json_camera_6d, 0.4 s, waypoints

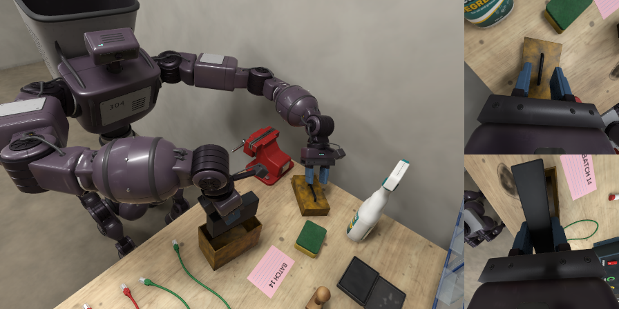R -12 135 607, 16 64 75, 56 57 -60, 34. L 274 82 824, -2 99 10, -99 -1 -11, 36. Camera 683, 7 -75 -66
{"right": {"position": [-0.012, 0.135, 0.607], "rotation": [0.815, -0.518, 0.260, 0.556, 0.571, -0.604], "gripper": 0.034}, "left": {"position": [0.274, 0.082, 0.824], "rotation": [0.104, 0.102, -0.989, -0.994, -0.014, -0.106], "gripper": 0.036}}

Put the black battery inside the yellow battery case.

{"right": {"position": [-0.016, 0.177, 0.646], "rotation": [0.814, -0.516, 0.267, 0.560, 0.575, -0.597], "gripper": 0.000}, "left": {"position": [0.274, 0.081, 0.823], "rotation": [0.105, 0.103, -0.989, -0.994, -0.012, -0.107], "gripper": 0.036}}
